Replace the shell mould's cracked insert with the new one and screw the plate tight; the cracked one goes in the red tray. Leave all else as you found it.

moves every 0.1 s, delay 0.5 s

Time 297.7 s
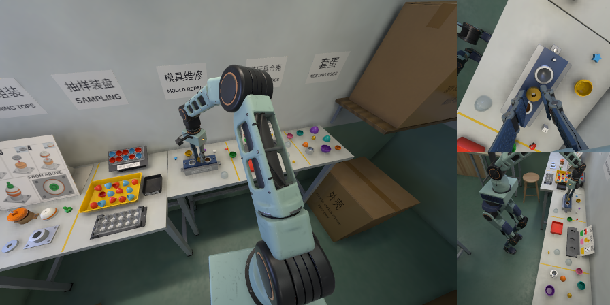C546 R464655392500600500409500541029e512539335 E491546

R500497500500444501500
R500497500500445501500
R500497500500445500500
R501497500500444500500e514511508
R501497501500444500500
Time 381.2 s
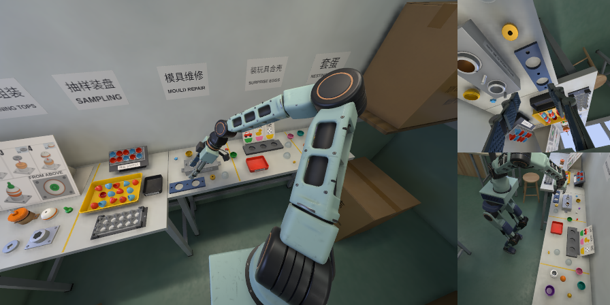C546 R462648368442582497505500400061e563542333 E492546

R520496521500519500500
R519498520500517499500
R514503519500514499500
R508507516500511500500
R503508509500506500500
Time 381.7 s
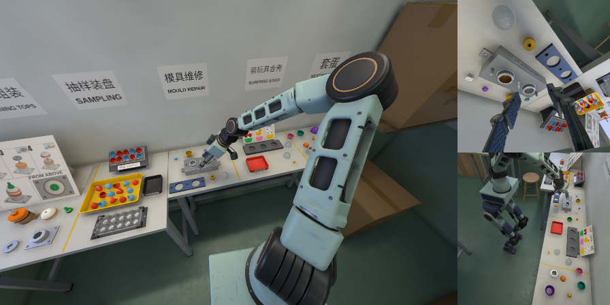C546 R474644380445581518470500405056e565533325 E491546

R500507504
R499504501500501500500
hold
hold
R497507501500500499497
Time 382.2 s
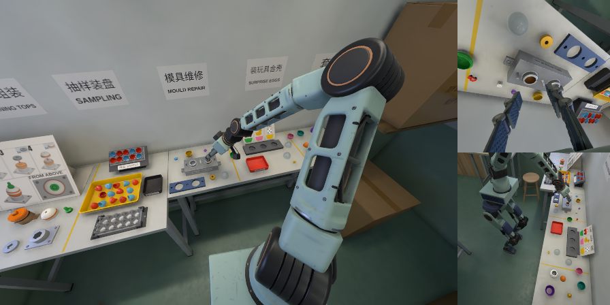C546 R481646390451581531446500416053e559528322 E491546

R494516504500500499496
R492521505
R492521505
R493516505
R494511504
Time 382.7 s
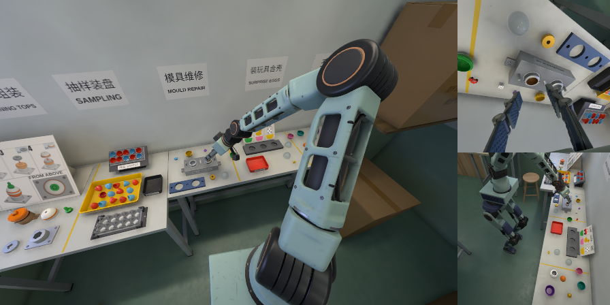C546 R481647390452581532445500417053e558528323 E492546

R496506503
R498504501
hold
hold
R500500500500500500480
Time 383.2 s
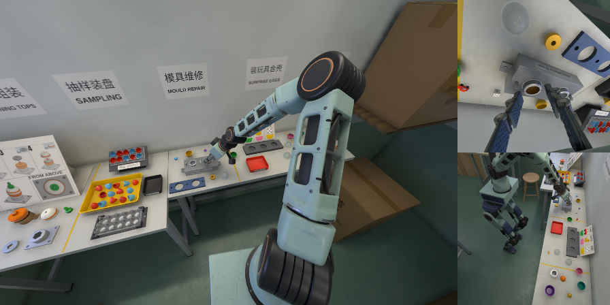C546 R477657393452582532445500417049e553534330 E491546

hold
hold
hold
hold
hold
hold
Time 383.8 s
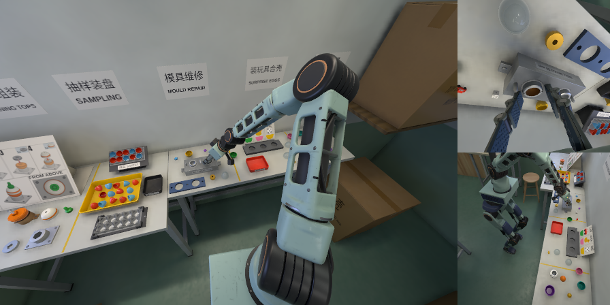C546 R476659394452582532445500417049e552535332 E491546

hold
hold
hold
hold
R500500501
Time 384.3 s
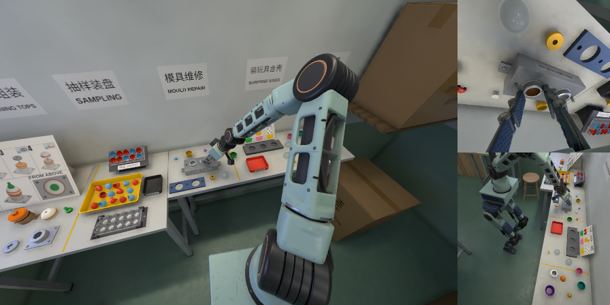C546 R476659394452582532445500417039e552535332 E491546

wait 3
R500495500
R500489500
R500484500
R501481500501500500500
R504473500501501500500
R510467500500504500500
R523475500500510500500
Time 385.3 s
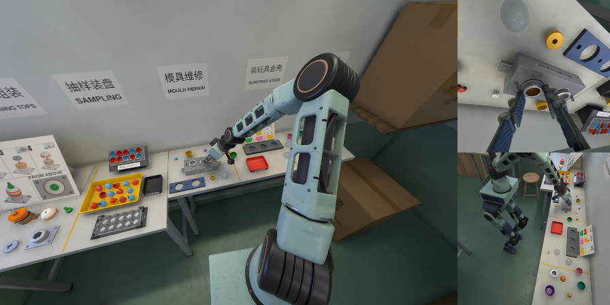C546 R476657393452582532445500417039e552535331 E491546

R535490500500516500500
R540498500500519501500
R541500500500519500500
R541501499500519499500
R540500499500518500500
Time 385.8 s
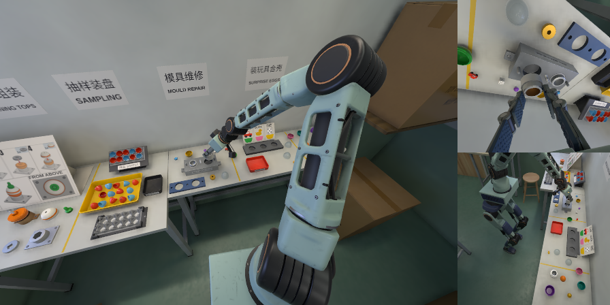C546 R479644394454582534441501419039e553527324 E491546

R539500500500518500500
R541500500499519500500
R540500499499519500500
R539500499500519499500
R540501499500519499500
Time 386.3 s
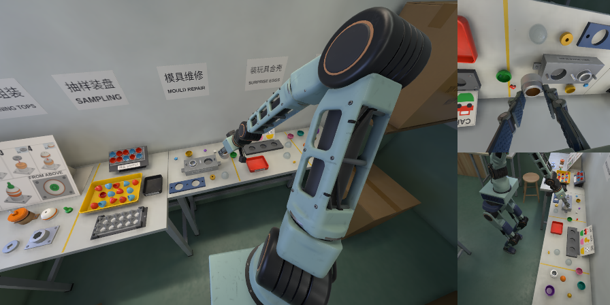C546 R501643393468582548417501444039e551518313 E491546

R540500500500519500500
R542503499500519500500
R539507499500518499500
R529514499500513499500
R518519500500508500500
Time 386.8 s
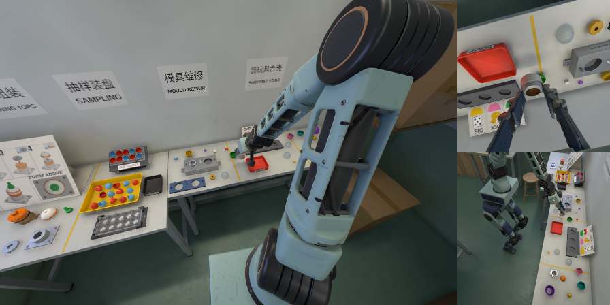C546 R523644393487582556403500477039e546514307 E491546

R509517500500504500500
R502510500
hold
hold
hold
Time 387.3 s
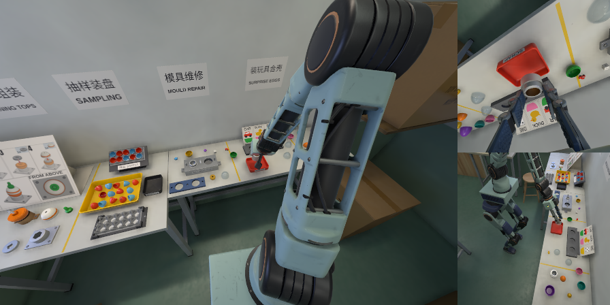C546 R542648392504582558400500507039e542514309 E492546

R501510500
R502520501
R501522501
R500516500
R500510500
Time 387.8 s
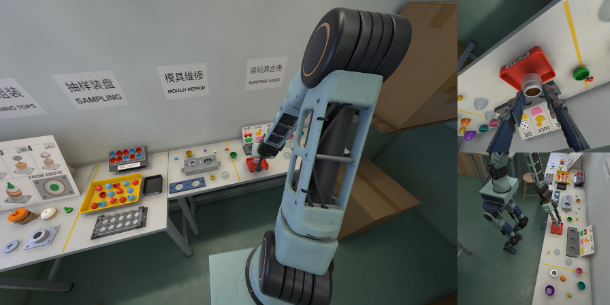C546 R543653392505582558400500509039e543517313 E491546

R500507500500500500512
R500503500
R500501499
hold
hold
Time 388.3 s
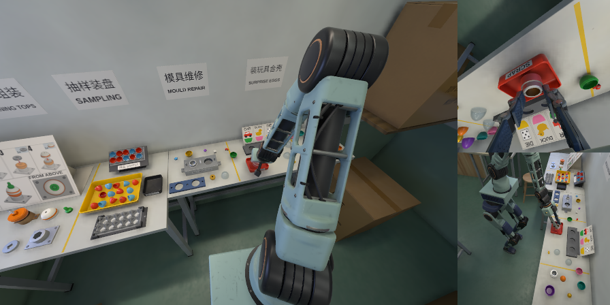C546 R544662393505582558400500509039e546522320 E491546

hold
R500488496
R502475493
R512468493500502500500
R526470497500505500500
R540481505501507500500
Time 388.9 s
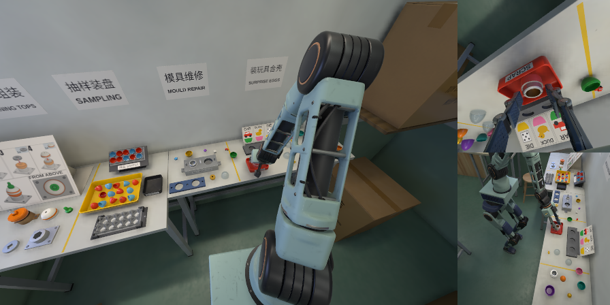C546 R544663393505582558400500509051e546524322 E491546

R549493512501508500503
R553499515501509500500
R553499515501510499500
R552498514501509499500
R552498514501509499500
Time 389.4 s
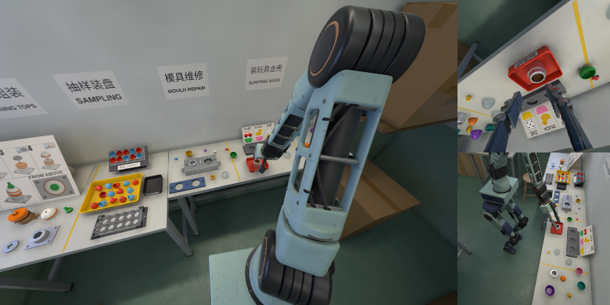C546 R549651391507581558401500512051e545516311 E492546

R553499514502510499500
R553498515502510499500
R553498514501509499503
R552498514501509499500
R552500514502509499500
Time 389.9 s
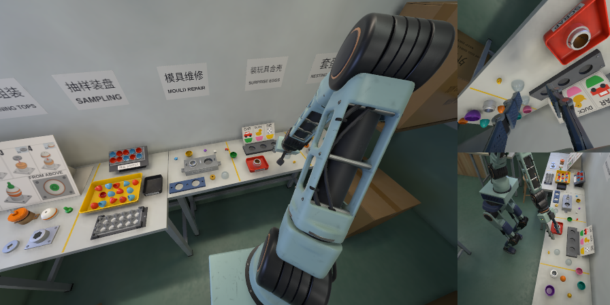C546 R577648398517580557404500528054e555518311 E491546

R550502514502509500500
R540506512501507500500
R527510511501504499500
R513510507
R505507504
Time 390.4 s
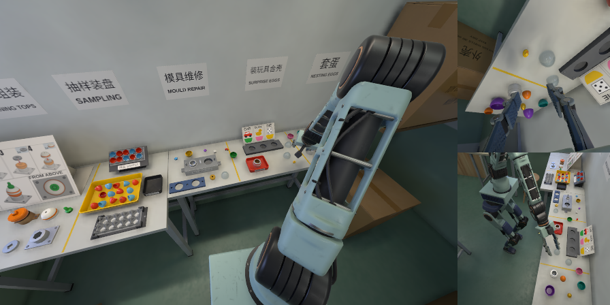C546 R606647405528579555410501544057e562525316 E491546

R501503502
hold
hold
hold
R502507503500501500497
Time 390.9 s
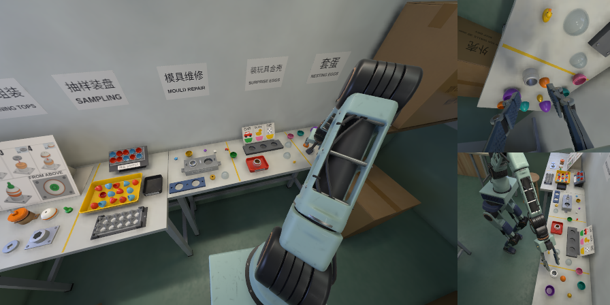C546 R625651411533578553415500553057e569533322 E491546

R505514507500501500495
R507520510500500500500
R508520510
R506516509
R504510507
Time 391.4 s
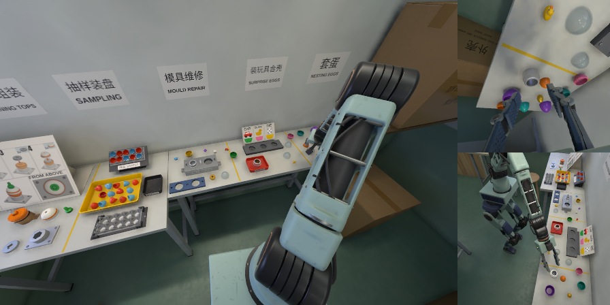C546 R625652412534578553415500553057e569534323 E491546

R503506504
R502504502
R501502502
hold
R500500500
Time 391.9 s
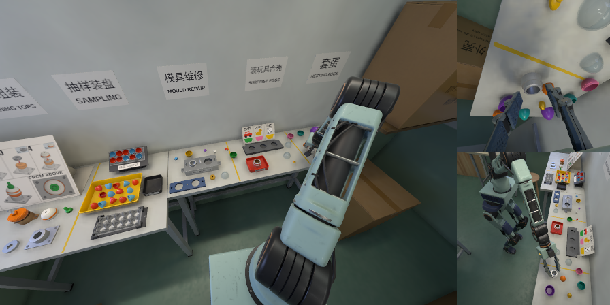C546 R629662417534578553416500554052e573543328 E491546

R500500499500500500477
hold
hold
hold
hold
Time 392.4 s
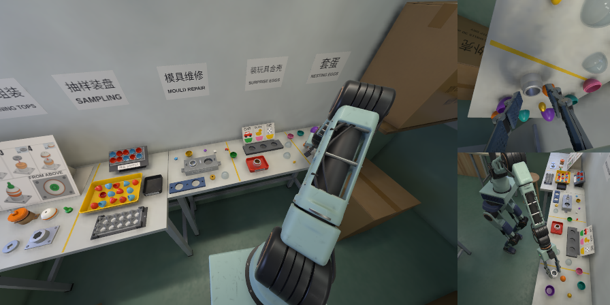C546 R629663418534578553416500554052e573545329 E491546

hold
hold
hold
R500488500
R499474500
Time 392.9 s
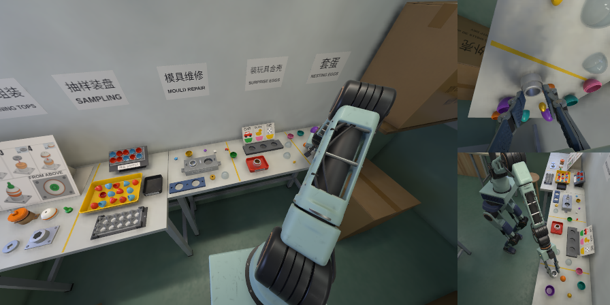C546 R629663417534578553416500554039e573545329 E491546

R494459500500498500500
R485455498500496500500
R471465495500492500500
R457479493500488500500
R451491492501487500500
R447496492500485500500
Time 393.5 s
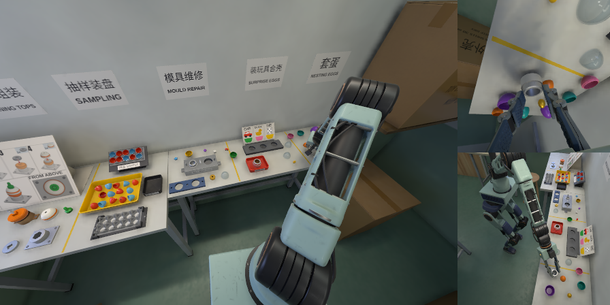C546 R629658417534578553416500554039e572542328 E491546

R447499492500484500500
R447500492500485501500
R448500491500485501500
R447499491500484500500
R448499492500484500500
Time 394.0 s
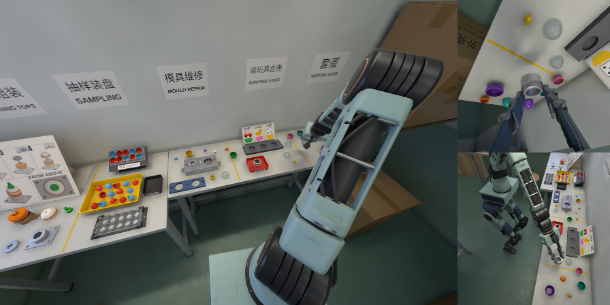C546 R612643415525578558408500539039e568528317 E491546

R447499492500483501500
R446499492500483501500
R448499491500484500500
R447500491500484500500
R447500491500483500500
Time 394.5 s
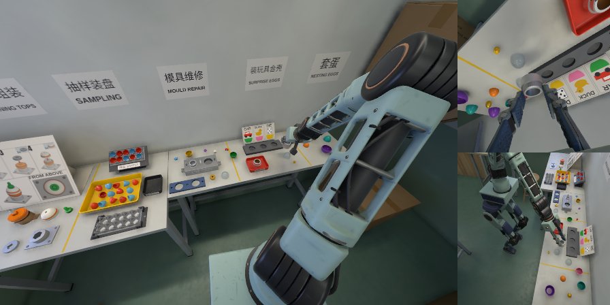C546 R583643410507578563401501511039e569523309 E491546

R447499491500483501500
R447499491500484501500
R447499490500484500500
R446500490500483500500
R447499491500484501500
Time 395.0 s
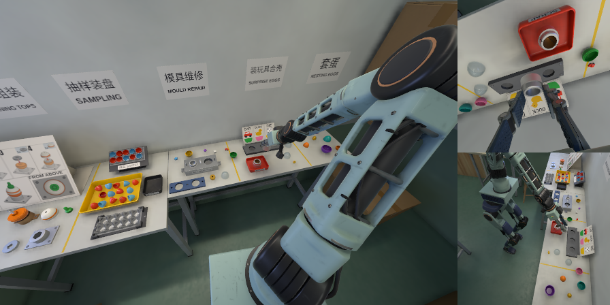C546 R554643406489578562402501481039e570522306 E491546

R449499491500485501500
R447499490500484500500
R448499491500484500500
R448499491500485501500
R448500491500485501500
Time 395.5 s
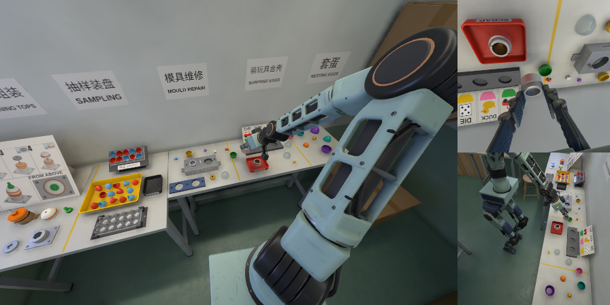C546 R525643401470578555413501452039e569523309 E491546

R450502491501486500500
R454505491501488500500
R469513494500492500500
R485519497500496501500
R497516499
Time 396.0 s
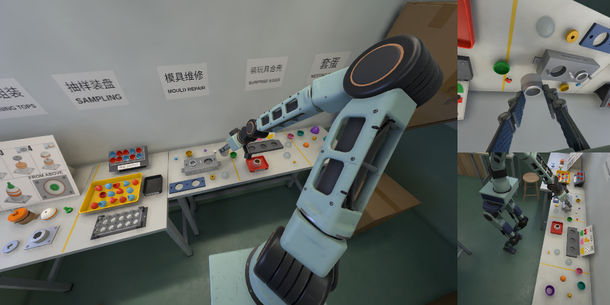C546 R496643396455578544430500428039e565526317 E491546

R501508500500500500500
R501502500
hold
hold
hold
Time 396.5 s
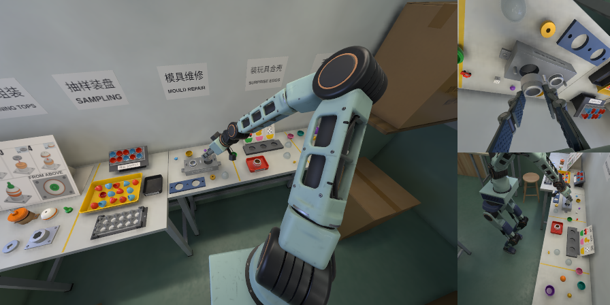C546 R476648393448578535445500417039e559532326 E492546

R500501499
R501503499
R501504499
R501504500
R501505500
R501505500
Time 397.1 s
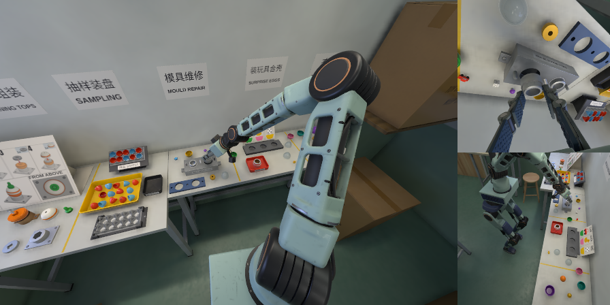C546 R476651393448578535445500417039e558533328 E491546

R500504500
R500504500
R500504500
R500504499
R500505499
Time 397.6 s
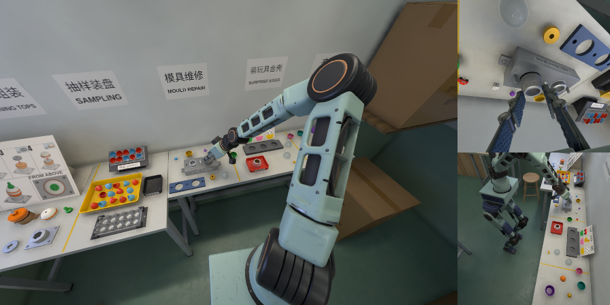C546 R477654393448578535445500417039e558535329 E491546

R500505499
R500504500
R501504500
R501503500
hold
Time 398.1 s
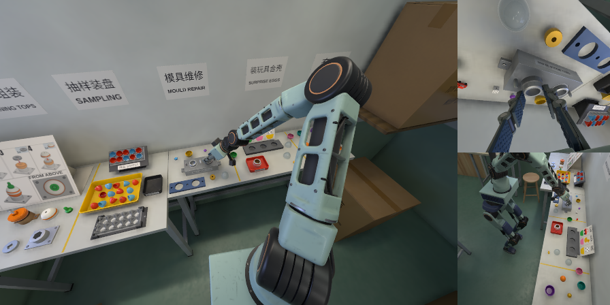C546 R477656393448578535445500417039e558536331 E491546

hold
R500499500
hold
hold
hold
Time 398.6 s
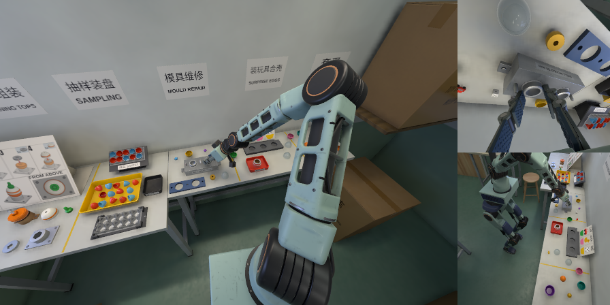C546 R477659393448578535445500417039e558538332 E491546

R500500500500500500510
hold
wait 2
R502497499
R505488496
R506479492500497500500
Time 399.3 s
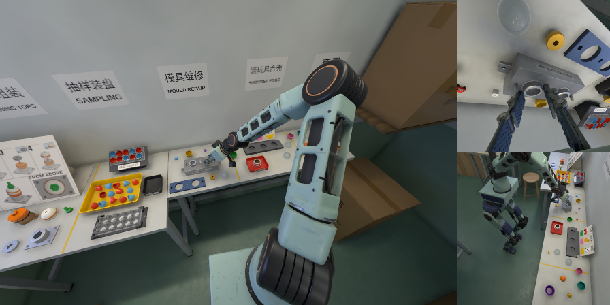C546 R477659393448578535445500417046e557538332 E491546

R502477485500492500503
R496482480500487499506
R490491479500484499500
R486498479499482499503
R485500481499482499500
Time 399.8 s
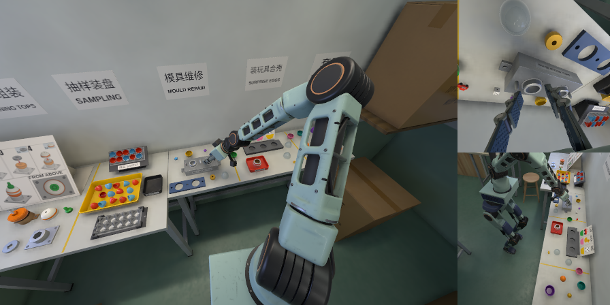C546 R478655392448578535445500416049e559536330 E491546

R486500481500483499504
R486501480500483499500
R486501480499483499503
R485501480499482499500
R484503480500482499503
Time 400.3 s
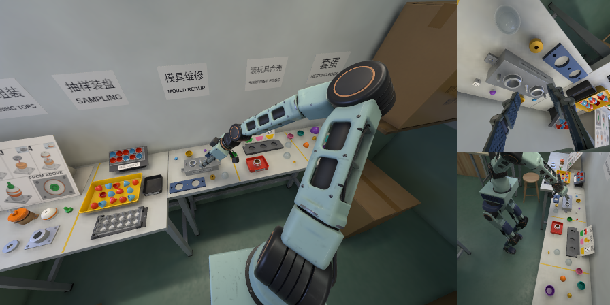C546 R474649381442579519469501405058e568537326 E491546

R484507480500483499500
R484511481499485499500
R487515486499489499500
R490517491500493500500
R494512496
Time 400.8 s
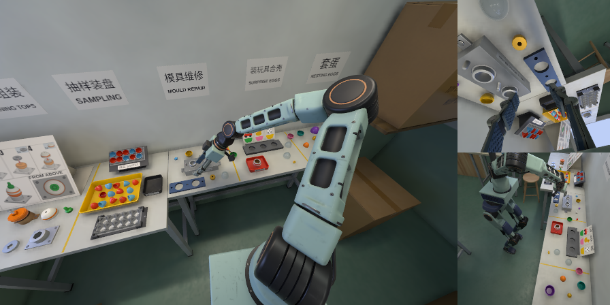C546 R466649371441581499502500400067e570545331 E491546

R498506498
hold
R500501500
hold
hold
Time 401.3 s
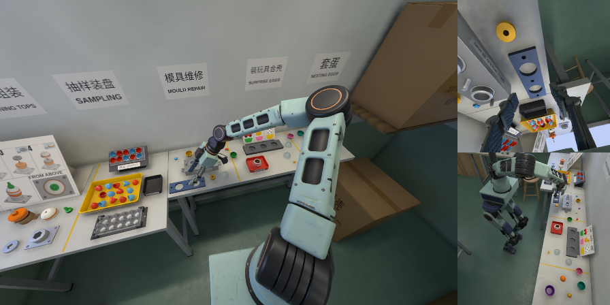C546 R459656363443581486523500403069e566554339 E492546

R496507500
R492515499500500499497
R489521499
R489521498
R491517498
R493512499
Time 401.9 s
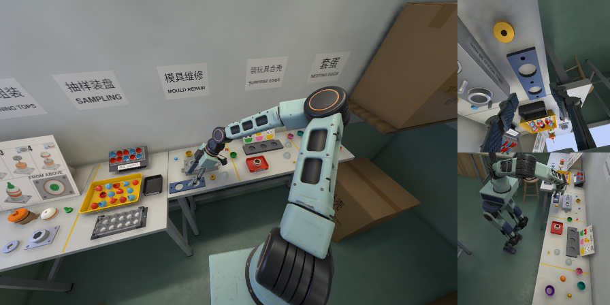C546 R458658363443581487523500403069e565554340 E492546

R495507499
R497504499
hold
hold
R500500500
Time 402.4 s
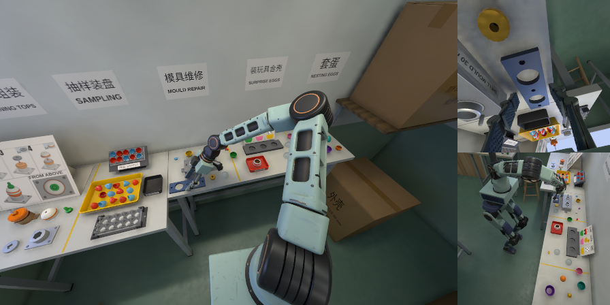C546 R453668362444582486523500403066e559559344 E491546

R500500500500500500478
hold
hold
hold
hold
hold
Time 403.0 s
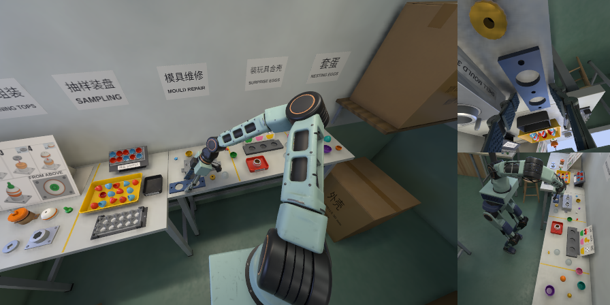C546 R452669362444582487523500403065e557560345 E491546

hold
hold
R500489500
R500477500
R500462500
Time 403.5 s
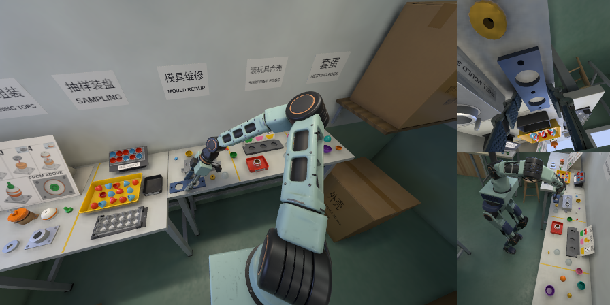C546 R452669362444582487523500403055e557560345 E491546

R502455503
R508460516
R514472529
R518486539
R520495543
R521498544
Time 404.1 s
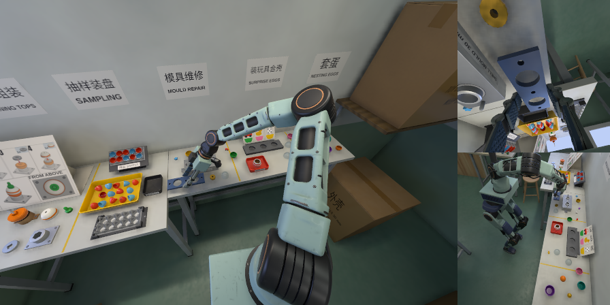C546 R452658362444582487523500403055e558555342 E491546

R520500542
R515504531
R509508519501500500500
R504507508
R502504503
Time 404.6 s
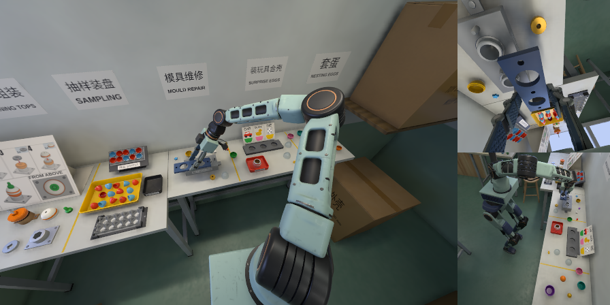C546 R461648380444582486524499403055e564555340 E491546

R501502500
hold
hold
R500498500
hold
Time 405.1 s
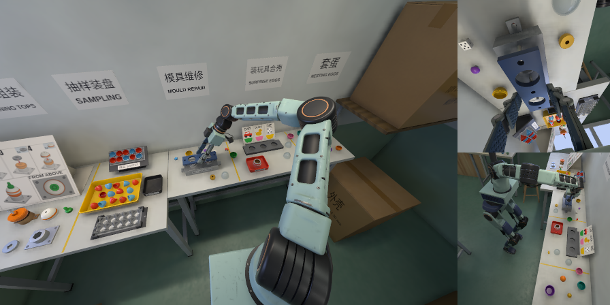C546 R467651392444582486524500403055e564563344 E491546

R500500500
R500502499
R500504499
R500504499
R500503500
R500503500
R501503500
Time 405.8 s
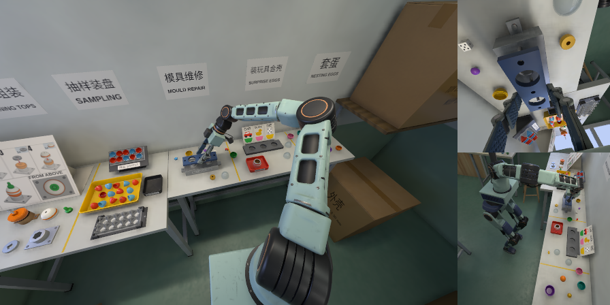C546 R467652392444582486524500403055e564563344 E491546

R501503500
R500503500e502508502
R500503500e502508502
R500503500500500501500e501504501
R501504500
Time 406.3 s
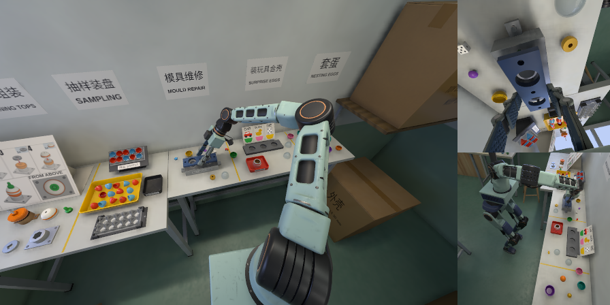C546 R466655392444582486524500403055e564565344 E491546

R501504500
R500503500
R500501500
hold
hold
